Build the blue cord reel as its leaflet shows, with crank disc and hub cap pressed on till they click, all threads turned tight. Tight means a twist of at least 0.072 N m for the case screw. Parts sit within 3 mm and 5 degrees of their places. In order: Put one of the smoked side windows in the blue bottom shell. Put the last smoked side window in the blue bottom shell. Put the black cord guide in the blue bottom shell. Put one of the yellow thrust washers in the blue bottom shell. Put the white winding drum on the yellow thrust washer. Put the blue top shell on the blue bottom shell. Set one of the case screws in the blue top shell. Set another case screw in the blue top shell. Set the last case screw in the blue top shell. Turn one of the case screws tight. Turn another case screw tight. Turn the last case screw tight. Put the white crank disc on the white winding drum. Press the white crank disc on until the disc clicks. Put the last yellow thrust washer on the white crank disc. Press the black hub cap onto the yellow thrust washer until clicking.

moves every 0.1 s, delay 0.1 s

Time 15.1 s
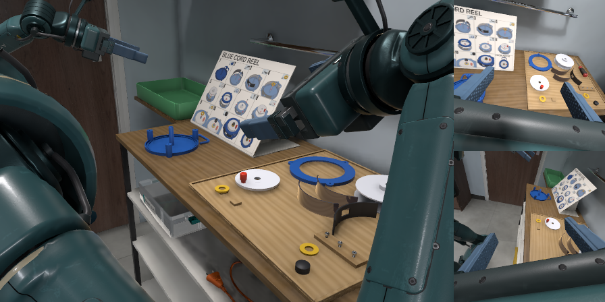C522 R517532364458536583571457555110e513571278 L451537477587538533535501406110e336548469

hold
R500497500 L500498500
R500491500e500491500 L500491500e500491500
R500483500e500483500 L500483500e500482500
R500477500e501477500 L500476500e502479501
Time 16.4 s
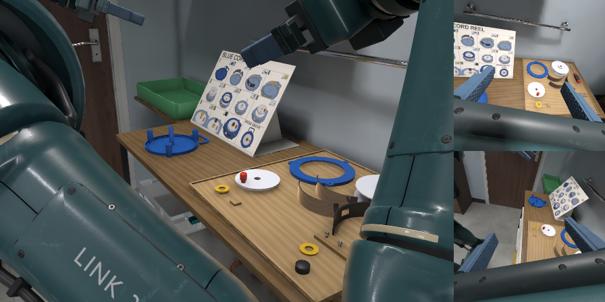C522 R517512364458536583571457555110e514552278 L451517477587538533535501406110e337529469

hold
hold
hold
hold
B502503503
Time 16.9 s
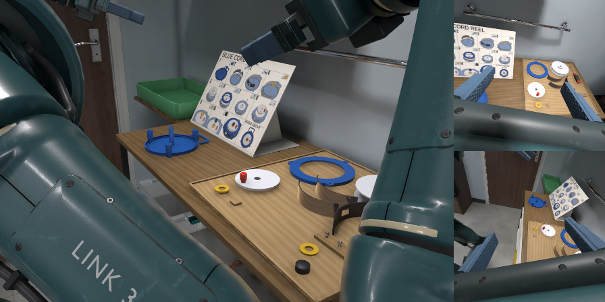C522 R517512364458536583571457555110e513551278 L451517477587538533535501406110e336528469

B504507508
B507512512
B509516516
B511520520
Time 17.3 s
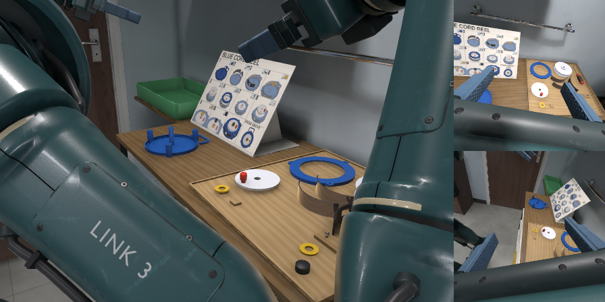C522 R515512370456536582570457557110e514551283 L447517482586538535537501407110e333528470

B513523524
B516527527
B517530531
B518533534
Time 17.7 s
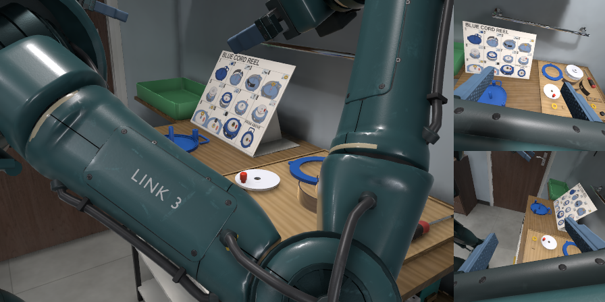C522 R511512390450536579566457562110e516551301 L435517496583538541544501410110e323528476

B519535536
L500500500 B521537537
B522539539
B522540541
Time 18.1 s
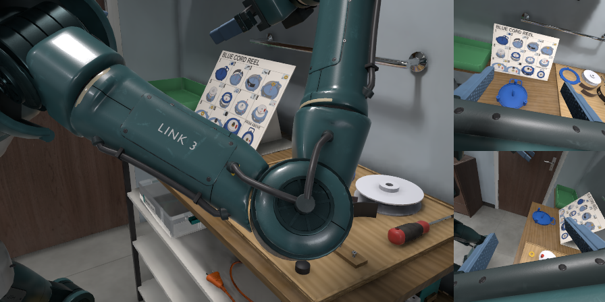C522 R503512418442536573559457568110e517551329 L416517515578538550553501415110e307528483

B521540541
B521540541
B522539540
B521538539
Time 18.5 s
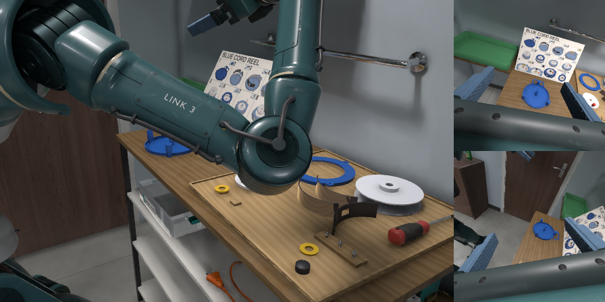C522 R488512451432536564549457576110e513551370 L388517536571538560564501423110e283528490

B520537537
B519535535
B518532533
B517529530
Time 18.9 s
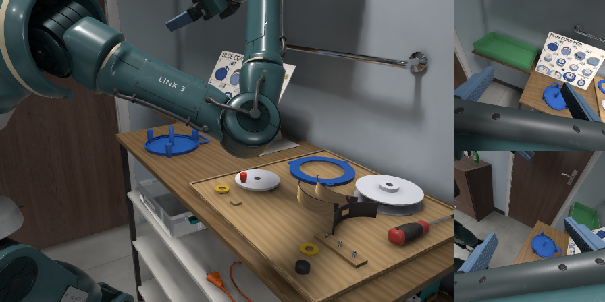C522 R474512473426536557541457580110e509551391 L367517549565538566571501430110e269528492

B515526527
B513523524
B511519520
B509515515
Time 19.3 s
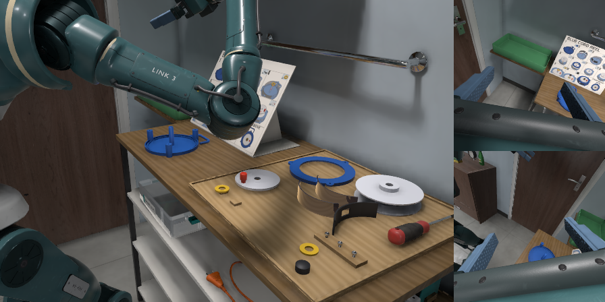C522 R462512490422536552535457583110e502551412 L350517557559538571576501436110e255528493

B507511511
B504507507
hold
hold
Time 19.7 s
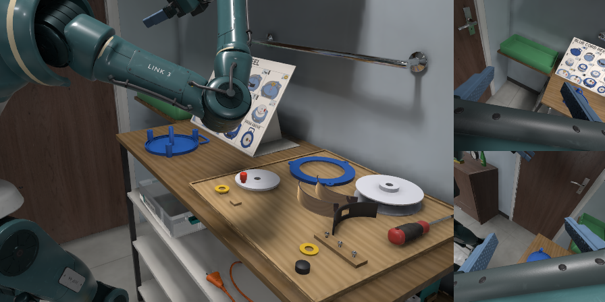C522 R457512497421536549533457584110e499551421 L343517560557538573578501438110e249528493

hold
hold
hold
hold
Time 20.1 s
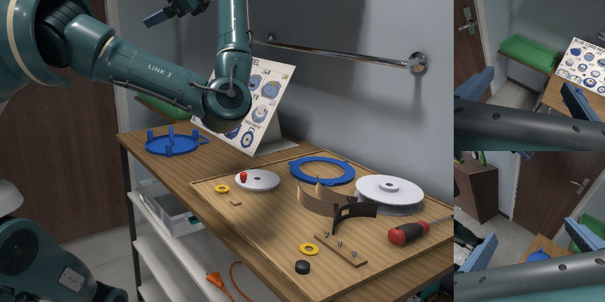C522 R458512496421536549533457584110e499551421 L343517560557538573578501438110e249528493

hold
B501499500
B503497500
B504496499
B504497499
hold
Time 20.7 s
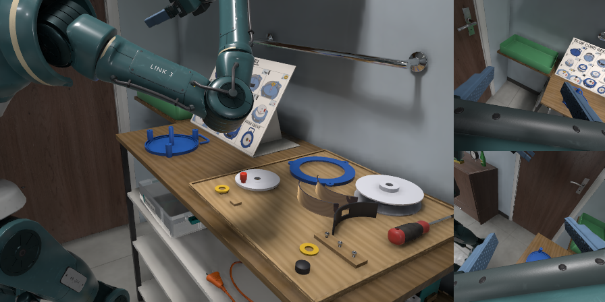C522 R459512497421536550533457584110e501551422 L345517561557538573578501438110e251528494

hold
B500499500
B501498500
B502498500
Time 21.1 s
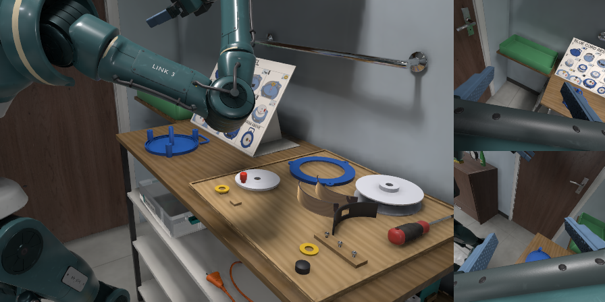C522 R459512497421536550533457584110e501551422 L345517561557538573578501438110e251528494

B502498500
B503498500
B503497499
B504497499
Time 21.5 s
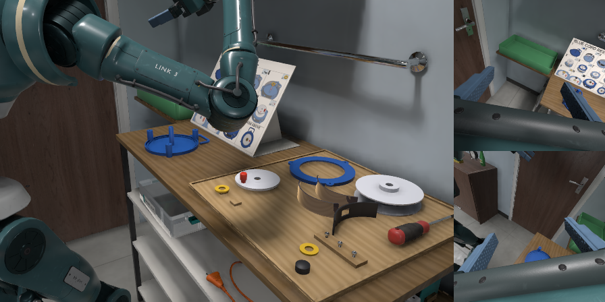C522 R461512498421536550533457584110e502551423 L346517561557538573578501438110e252528495

B504497499
B504496500
B503496500
B504496500
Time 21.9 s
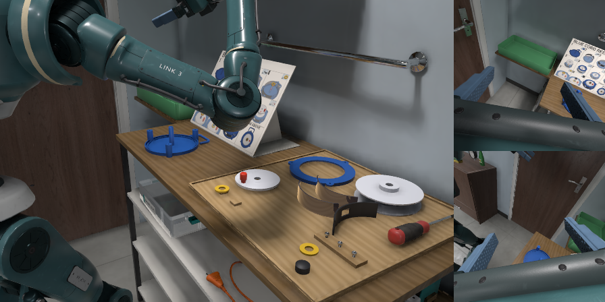C522 R463512499421536550533457584110e504551424 L349517563558538572578501437110e254528496

B504497499
B504497499
B503497499
B503497500
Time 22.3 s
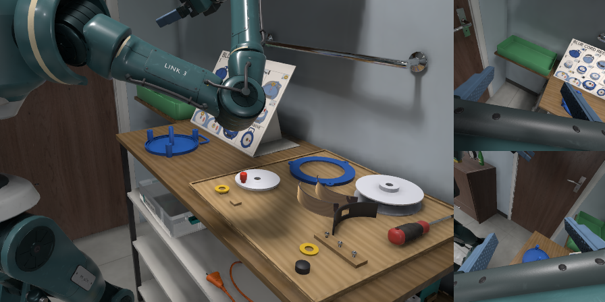C522 R465512500421536550533457584110e506551424 L351517564558538572578501437110e256528498

B503497500
B503497500
B502498499
B502498500
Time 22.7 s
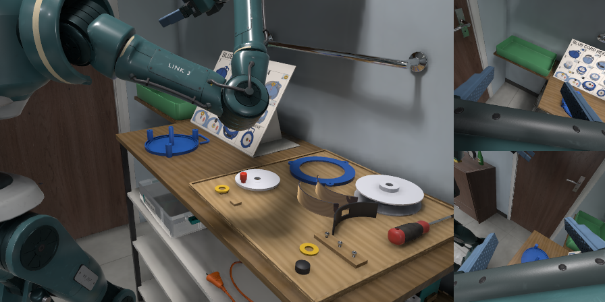C522 R466512500421536550533457584110e507551425 L352517565558538572578501437110e258528499

hold
hold
hold
hold
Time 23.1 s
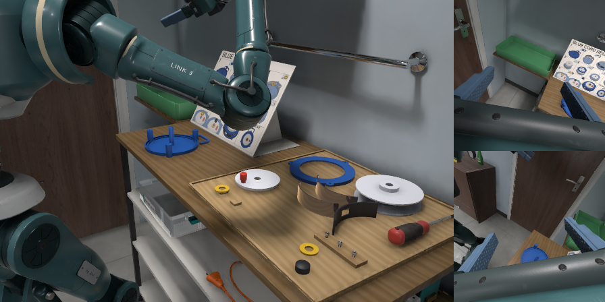C522 R467512501421536550533457584110e508551426 L353517565558538572578501437110e259528499

hold
hold
R500500501
R501500503501501499500
R502501507502502497500
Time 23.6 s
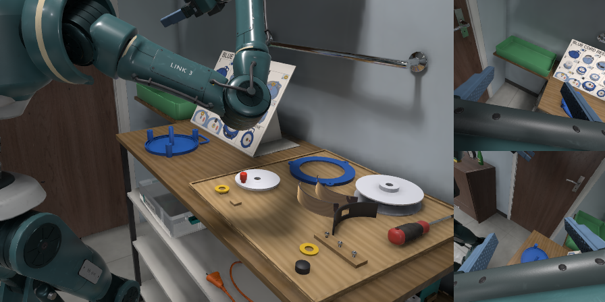C522 R467512501421536550533457584110e508551426 L353517565558538572578501437110e258528499

R504502511503504496500
R506502516505506494500e503492497
R508502520506507492500e504489496
R510502523508508490500e504488497
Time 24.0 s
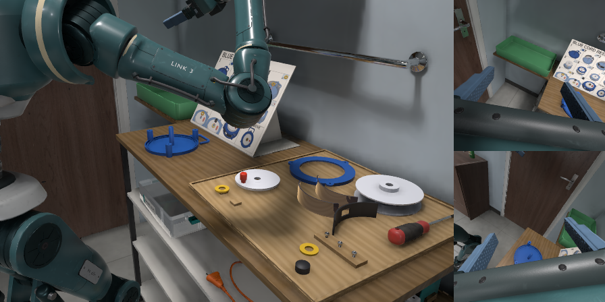C522 R469513505426538556535451580110e509549425 L353517565558538572578501437110e258528499

R514502527510509487500e504488498
R518503529511510484500e505485496
R521502530512511482500e505483495
R525501530514511479500e505481492
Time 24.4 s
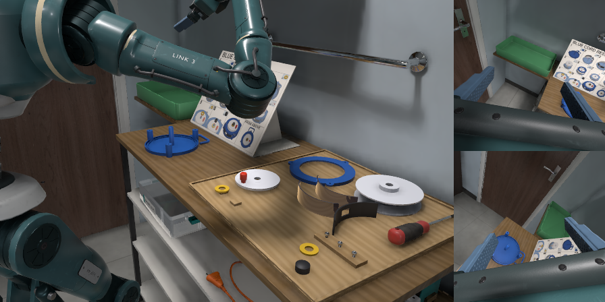C522 R474514516441541569534434568110e511543424 L353517565558538572578501437110e258528499

R529499529516511475500e504480492
R533497527517510471500e503479491
R536494525517510467500e503478490
R538490521518509463500e502476488
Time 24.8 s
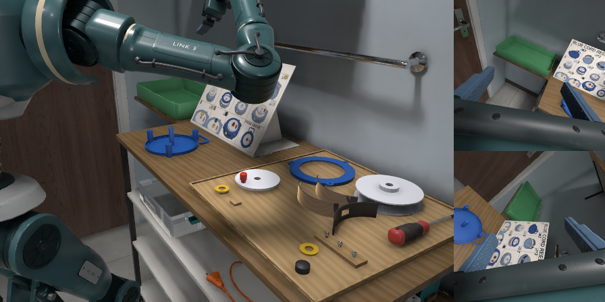C522 R486514529467540586515413546110e512535421 L353517565558538572578501437110e258528499

R537487516518507459500e501476486
R535484511517506456500e500475484
R533482506516504454500e499476483
R528482501514503454500e497478482
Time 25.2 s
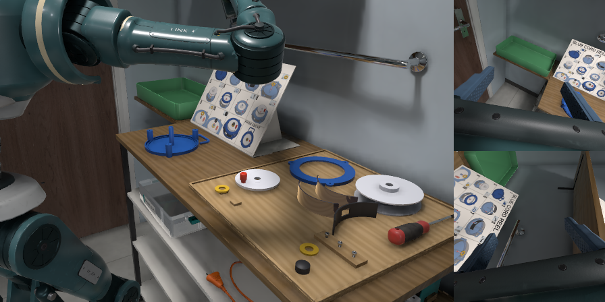C522 R503508537499523597458412520110e513523414 L353517565558538572578501437110e258528499

R523485497512502458500e496480483
R516489496510500463500e497484485
R511493496509499468500e497488488
R505497497507497473500e498492491
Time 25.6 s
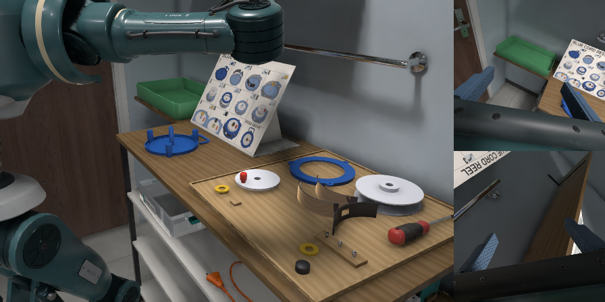C522 R511502536508502600415448508110e511516408 L353517565558538572578501437110e258528499

R500503497505495475500
R496509496502493475500
R492517495499491476500
R490525493496489476500e497493493
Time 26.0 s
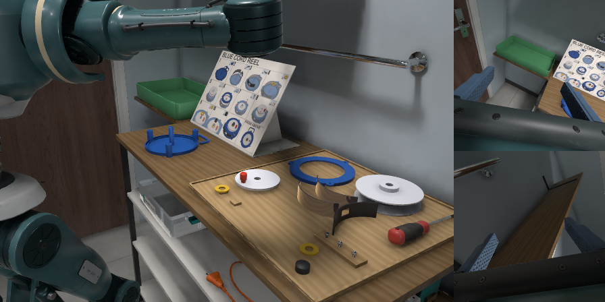C522 R511504534500494600402478499110e510514405 L353517565558538572578501437110e258528499

R489533491493488476500e497494493
R489541488489487477500e497495493
R491547484487487477500e496492492
R495554480484488478500e496492492
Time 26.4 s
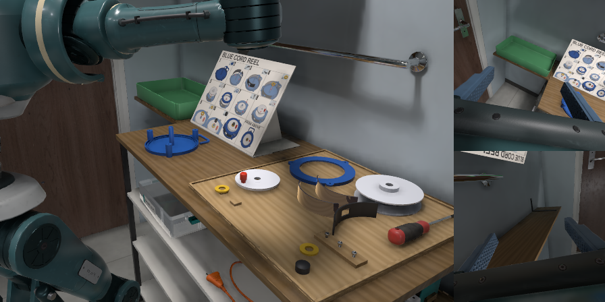C522 R507517530482506598402512482110e509512403 L353517565558538572578501437110e258528499

R499559475481488479500e496493492
R504560470479489480500e497495495
R509562465477490481500e496493493
R514561460475491482500e496493493
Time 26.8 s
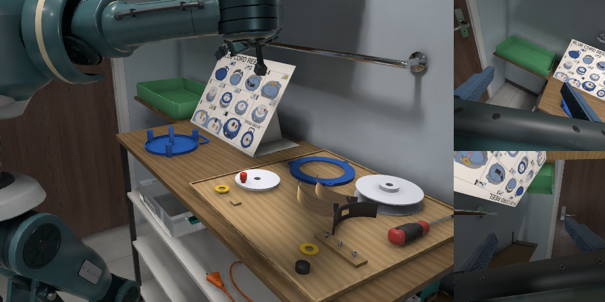C522 R506541520473538588415533459110e508509399 L353517565558538572578501437110e258527499

R518559455474493483500e496494494
R523553451474495484500e496495494
R526548447473496484500e497496496
R529542445473497485500e497495496
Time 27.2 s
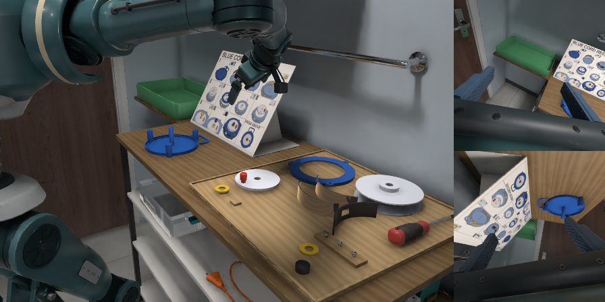C522 R516568498480577561430533436110e506506396 L353517565558538572578501437110e258528499

R531537444474498485500e497495496
R531531444475500486500e497495496
R531523446477501486500e497496496
R530517447478501487500e497496496
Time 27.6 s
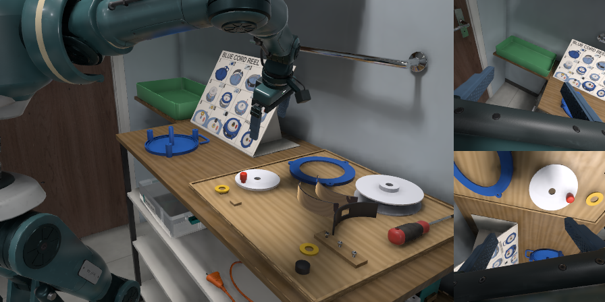C522 R529582475498596528437521425110e504504394 L353517565558538572578501437110e258527499

R529511450479501488500e498497498
R527507453481502489500e498497498
R524504458483502489500e498498497
R521500462485502490500e498498498
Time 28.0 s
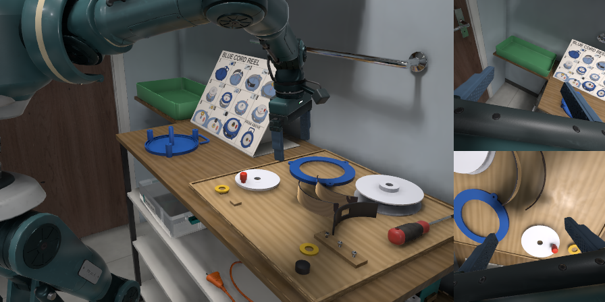C522 R539587456513599503438510422110e503503393 L353517565558538572578501437110e258527499

R518498467487502491500e498498498
R516497472489502492500e498498498
R513497477491501494500e499499499
R510497481492501495500e499498499
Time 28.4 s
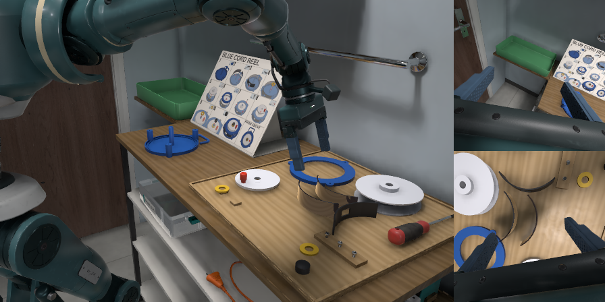C522 R548586440527594481437503423110e502502392 L353517565558538572578501437110e258528499

R507497487494501496500e500499500
R504498492
R502500497499500499500
hold
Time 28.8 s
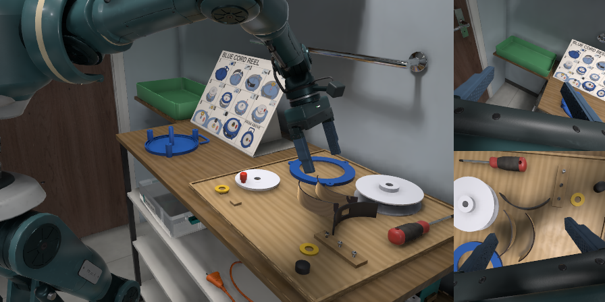C522 R551585435531592475436500423110e502501392 L353517565558538572578501437110e258527499

hold
hold
R500506500500500500460
R500513500500500500460
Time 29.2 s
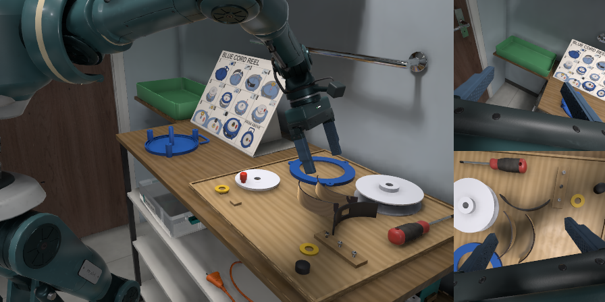C522 R551585435531591474436500423110e502501392 L353517565558538572578501437110e258527499

R500518500500500500460
R499519500500500500460
R499519500500500500460
R500519500500500500460
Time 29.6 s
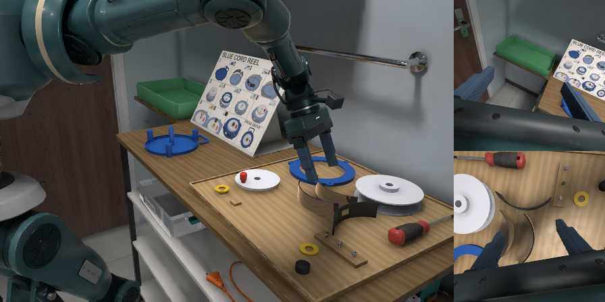C522 R551593435531591474436500423074e504504394 L353517565558538572578501437110e258527499

R500518500500500500460
R499516500500500500461
R500510500
hold
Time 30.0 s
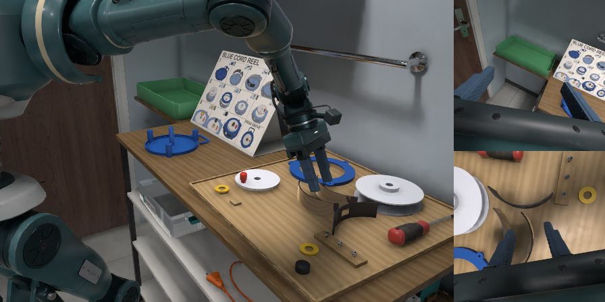C522 R551599435531591474436500423043e506506396 L353517565558538572578501437110e258527499

hold
hold
hold
R499507501
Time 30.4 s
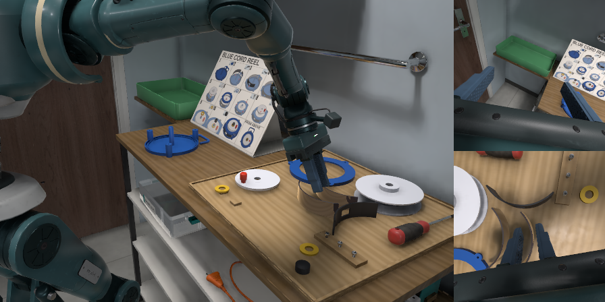C522 R551600435531591474436500423022e506507396 L353517565558538572578501437110e258527499

R499515502500500500491
R499520502
R500519500
R500517500500501500500
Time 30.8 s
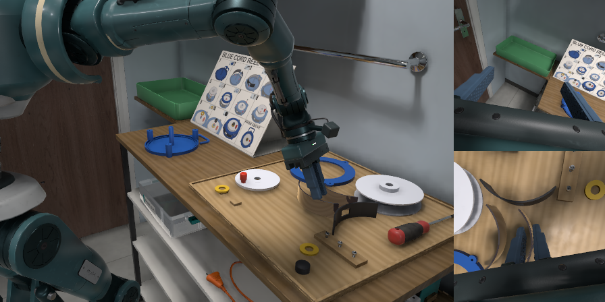C522 R551607435531591474436500423013e508510399 L353517565558538572578501437110e258527499

R500515500
R499509500
R500503500
hold
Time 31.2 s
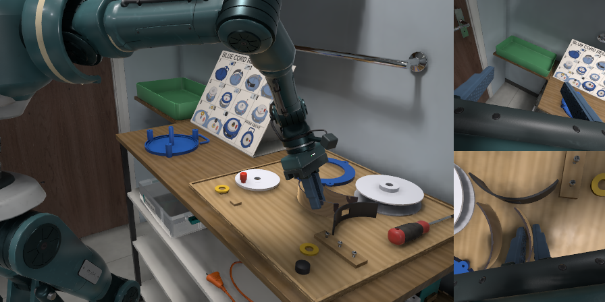C522 R551611435531591474435500424013e509512401 L353517565558538572578501437110e258527499

R500500500500500501487
hold
hold
hold
R500499500
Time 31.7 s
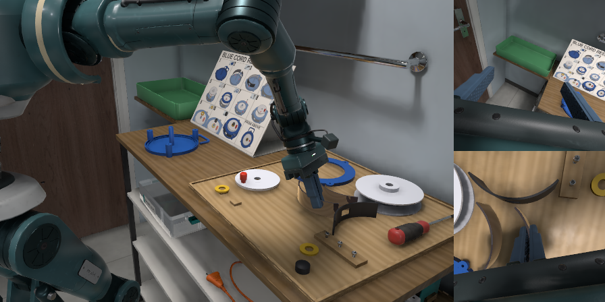C522 R551611435530592474435500424003e509512401 L353517565558538572578501437110e258527499

R500494500
R500488500
R500480500
R500476500
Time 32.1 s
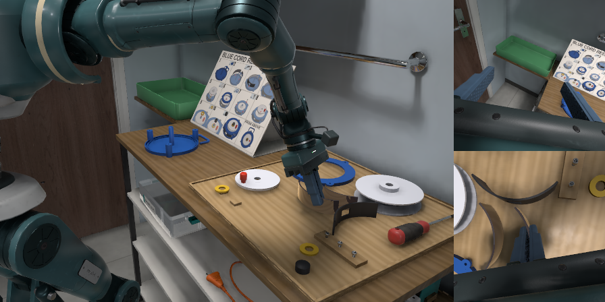C522 R551609436530592474435500424003e508511400 L353517565558538572578501437110e258527499

R501477500
R501482499
R500490500
hold
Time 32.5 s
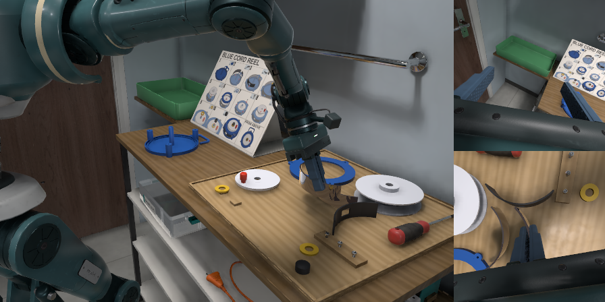C522 R551600436530592474435500424003e506507397 L353517565558538572578501437110e258527499

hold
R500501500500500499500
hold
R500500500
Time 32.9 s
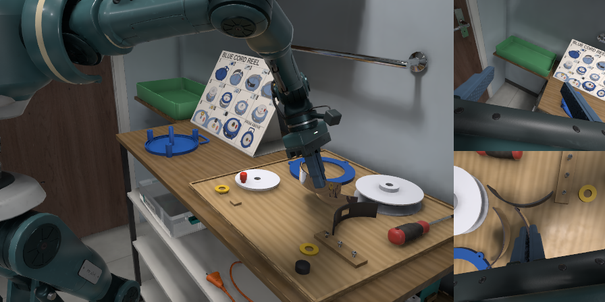C522 R551599436531591474435500424003e506506397 L353517565558538572578501437110e258527499

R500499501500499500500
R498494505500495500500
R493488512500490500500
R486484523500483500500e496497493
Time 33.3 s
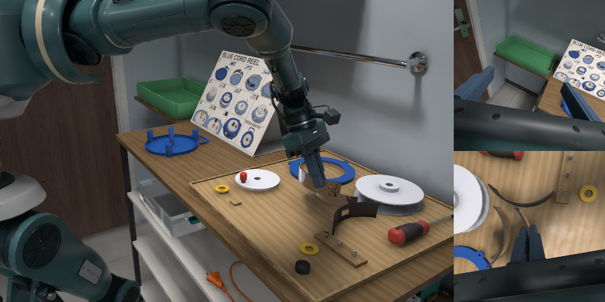C522 R551598436532591475438500422003e506506396 L353517565558538572578501437110e258527499

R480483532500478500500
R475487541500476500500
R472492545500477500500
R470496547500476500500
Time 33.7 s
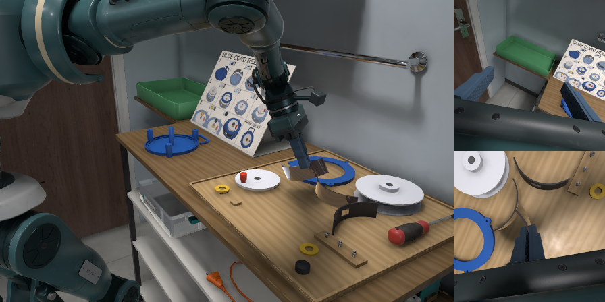C522 R541591451538591486467500406002e506506396 L353517565558538572578501437110e258527499

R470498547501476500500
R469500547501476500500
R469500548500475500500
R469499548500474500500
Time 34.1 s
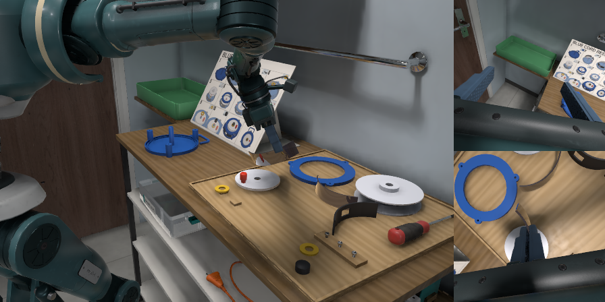C522 R530591468540591499497500400002e509512401 L353517565558538572578501437110e258527499

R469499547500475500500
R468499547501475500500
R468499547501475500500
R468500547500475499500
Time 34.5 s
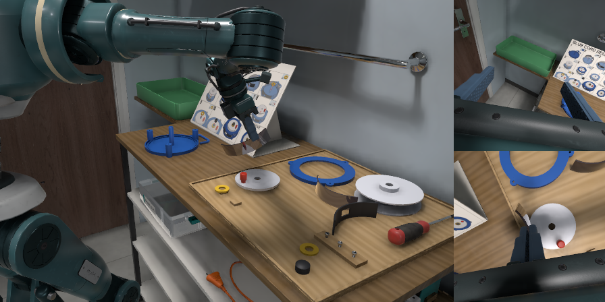C522 R517591488538592513534500406002e512523411 L353517565558538572578501437110e258527499

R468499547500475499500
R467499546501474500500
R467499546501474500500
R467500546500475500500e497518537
